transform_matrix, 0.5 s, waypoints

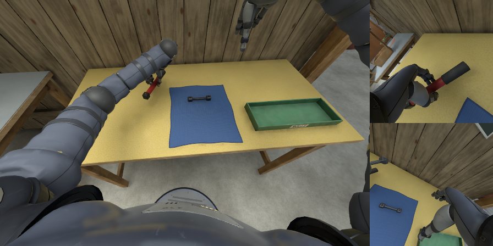R 600 -112 1125, 0 0 -100, 100 0 0, 96, tips 15 -12 123, 21 106 124, 4 106 125, -13 107 122, -28 104 102. L 654 237 869, 0 0 -100, -20 -98 0, 23, tips 15 -28 124, 24 -66 125, 7 -66 125, -10 -42 56, -22 -42 51. Base. Camera 121 9 1314, 56 7 -83, 13 -99 0
right matrix: 0.000 1.000 0.000 0.600 1.000 0.000 0.000 -0.112 0.000 0.000 -1.000 1.125; gripper: 0.096; thumb: 0.015 -0.012 0.123; index: 0.021 0.106 0.124; middle: 0.004 0.106 0.125; ring: -0.013 0.107 0.122; little: -0.028 0.104 0.102
left matrix: 0.979 -0.204 -0.004 0.654 -0.204 -0.979 -0.002 0.237 -0.004 0.003 -1.000 0.869; gripper: 0.023; thumb: 0.015 -0.028 0.124; index: 0.024 -0.066 0.125; middle: 0.007 -0.066 0.125; ring: -0.010 -0.042 0.056; little: -0.022 -0.042 0.051
base: 0.000 0.000 0.000

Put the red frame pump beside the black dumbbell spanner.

right matrix: 0.000 1.000 0.000 0.601 1.000 0.000 0.000 -0.112 0.000 0.000 -1.000 1.125
left matrix: 0.726 -0.687 -0.009 0.622 -0.687 -0.726 -0.001 0.120 -0.006 0.007 -1.000 0.869; gripper: 0.008; thumb: 0.015 -0.037 0.122; index: 0.023 -0.062 0.124; middle: 0.006 -0.062 0.124; little: -0.021 -0.041 0.051
